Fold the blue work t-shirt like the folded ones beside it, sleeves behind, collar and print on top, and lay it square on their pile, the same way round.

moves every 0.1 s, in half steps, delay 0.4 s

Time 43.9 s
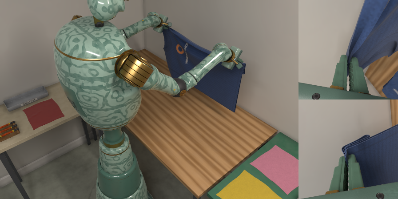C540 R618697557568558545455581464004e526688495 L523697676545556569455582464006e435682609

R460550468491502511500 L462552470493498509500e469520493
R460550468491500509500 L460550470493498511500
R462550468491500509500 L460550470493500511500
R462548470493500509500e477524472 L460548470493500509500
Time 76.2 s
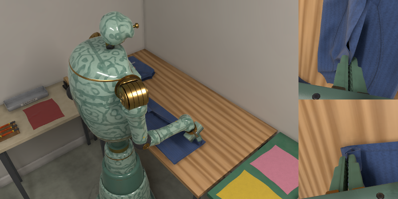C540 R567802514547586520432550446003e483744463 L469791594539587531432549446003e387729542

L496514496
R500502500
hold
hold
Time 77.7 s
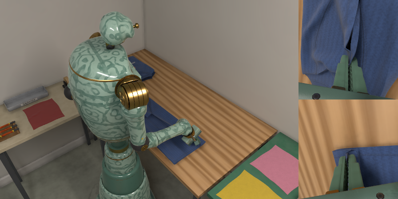C540 R565807512549585520433552447003e480744460 L464803590541585533434552447003e384727539

R489506489 L489510491
R491504491 L493506493
R495502494 L498504496
hold
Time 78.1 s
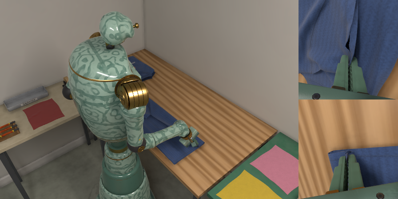C540 R561807509550584518433552447003e477744458 L461805588542585533434553447003e383725538

hold
hold
R500500500500500500515 L500498500500500500515
hold
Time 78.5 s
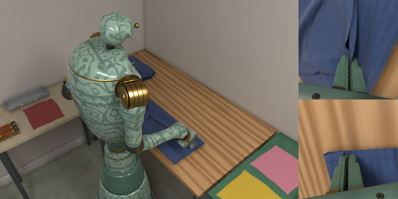C540 R560808507551584518433552447003e475744457 L459807586541585533434553447003e382724536

hold
hold
R498498500
R494494497 L496494496
R489486493500500500505 L489486493500500500506e484488502
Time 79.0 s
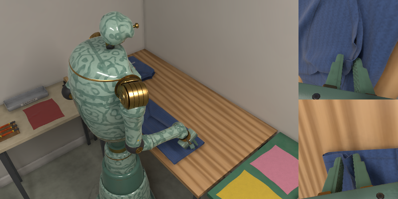C540 R560809507550584518433552447018e475744457 L459807586541585533434553447018e383724537

R485476492 L485476490e478480498
R483468490498500500507 L481466488500502500506e477474491
R483464490 L483458490e479474488
R487460491500500500505 L487456491500500500504e479474488
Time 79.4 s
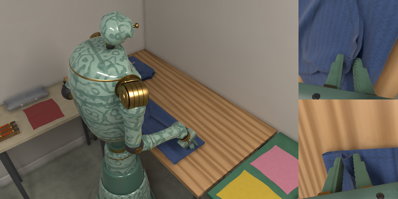C540 R559808507550584518433552447018e474744457 L459806586541585533434553447018e382724536

R491460493500500502500 L491456495500502502500
R498460496501504506500 L494456499498504504503
R502460498499508510500 L498458504497506508500
R506460497499510512505 L503460508497508510503
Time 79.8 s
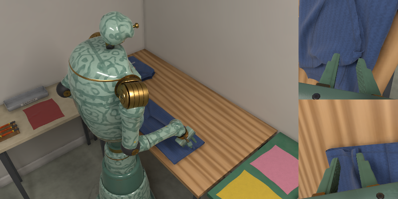C540 R555801505550585518433551446034e470744454 L455798583542585533434553447034e377719535

R511460495498510514500 L507460511497510512500
R515458492498512516503 L509458513497512512500
R519460492498512516500 L514460517497510512500
R521460492500512514500e553500504 L516462520497510512504e521532528
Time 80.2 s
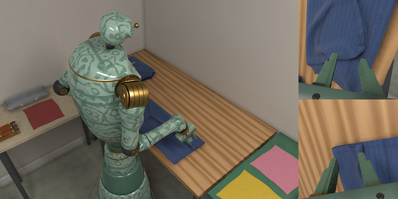C540 R555792504547587516428548449039e470744453 L454789583539587530429549449040e374715535

R521466494499510512500 L518470518497508510500e523532526
R518474496499508510500 L513478513499506508500e522528520
R512486497 L507486509
L502494504
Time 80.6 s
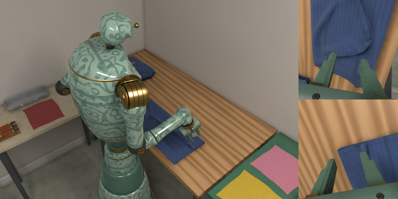C540 R558783502538592511419539455042e477744456 L457780586533591525422541454044e375718539

hold
hold
hold
B499498502
